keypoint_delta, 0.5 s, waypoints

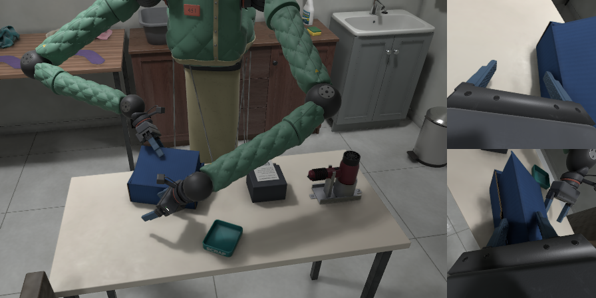R -211 841 1103, 55 58 -60, -13 -65 -75, 57. L -222 906 910, -72 64 26, 33 -1 94, 98. Base. Camera 964, 0 60 80, 100 0 0

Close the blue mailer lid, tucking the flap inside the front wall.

R500499498499500501500508506 L499500501502501503499500495 B500500500
